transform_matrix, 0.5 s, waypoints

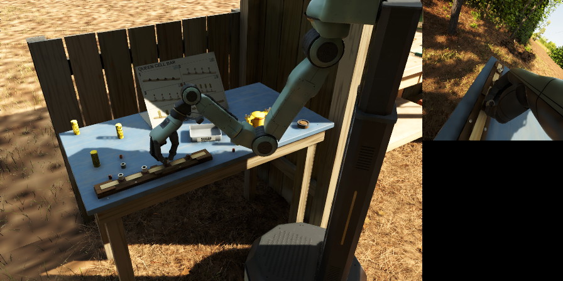R 567 261 899, 0 0 -100, 65 76 0, 9, tips 19 41 148, 31 69 149, 8 69 149, -13 52 68. Base. Camera -4 1171 1641, 33 -78 -53, -93 -38 -2
matrix: -0.759 0.651 0.001 0.567 0.651 0.759 -0.001 0.261 -0.002 0.000 -1.000 0.899; gripper: 0.009; thumb: 0.019 0.041 0.148; index: 0.031 0.069 0.149; middle: 0.008 0.069 0.149; ring: -0.013 0.052 0.068
base: 0.000 0.000 0.000

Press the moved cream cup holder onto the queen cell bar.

matrix: -0.759 0.651 0.000 0.567 0.651 0.759 -0.002 0.261 -0.001 -0.002 -1.000 0.886; gripper: 0.000; thumb: 0.023 0.072 0.135; index: 0.028 0.053 0.143; middle: 0.007 0.053 0.141; ring: -0.013 0.052 0.067
